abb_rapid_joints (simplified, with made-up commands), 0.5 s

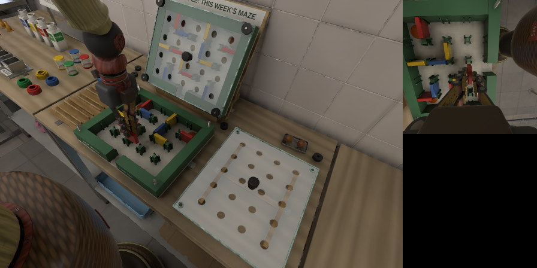R joints -22 4 44 108 -2 26 106, 404 146 962, -5 -3 -100, -99 -13 5, 12. Torso joints 332. Base. Camera 220 -294 1453, 51 41 -76, 67 -74 5
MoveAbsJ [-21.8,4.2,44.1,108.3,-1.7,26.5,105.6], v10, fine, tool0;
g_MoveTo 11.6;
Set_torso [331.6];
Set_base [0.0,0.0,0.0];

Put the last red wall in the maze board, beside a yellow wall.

MoveAbsJ [-21.9,5.6,45.0,107.6,-1.8,24.9,105.8], v30, fine, tool0;
g_MoveTo 8.4;
